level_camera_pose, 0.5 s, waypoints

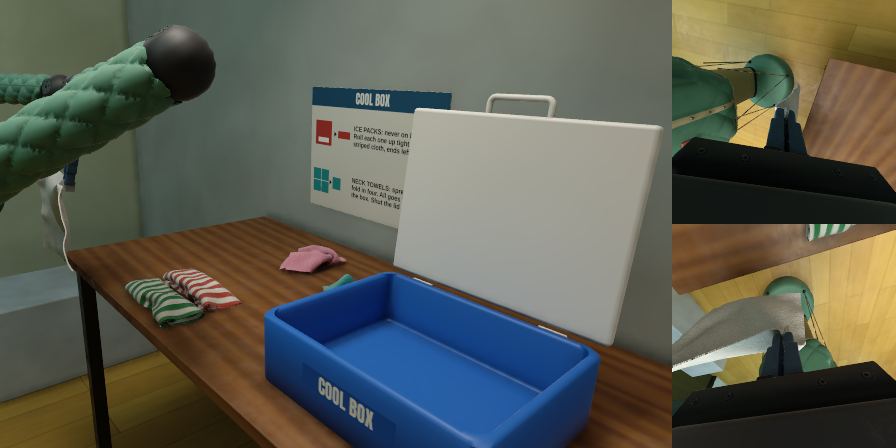R -632 244 1187, -18 97 -16, 66 0 -75, 3. L -786 245 1359, -22 95 -20, 72 30 63, 3. Camera 525, 1 27 96, 100 -3 0
R342561547482597484566500425003 L303561590478595480572530563003

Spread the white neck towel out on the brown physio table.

R342578547480596481566499425000 L303578590474594477571535561001
